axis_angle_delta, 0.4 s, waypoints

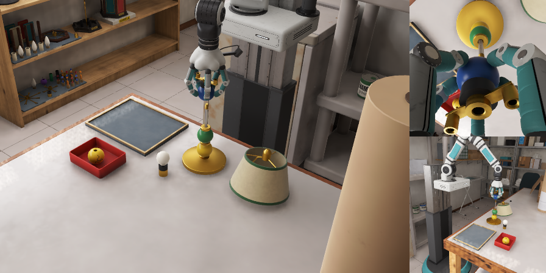R 510 147 271, 0 0 -100, 100 5 0, 48, tips 0 -31 146, 30 -10 145, 19 26 145, -19 26 145, -30 -10 145. Base. Camera 1581 911 1005, -67 -48 -57, -60 80 4

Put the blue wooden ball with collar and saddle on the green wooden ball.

position: 0.1 0.6 -0.3; rotation: -0.12 0.12 0.99 0.5; gripper: 3.3; thumb: 0.0 1.7 -0.8; index: -2.3 0.8 -1.1; middle: -1.4 -1.9 -1.1; ring: 1.4 -1.9 -1.1; little: 2.3 0.8 -1.1
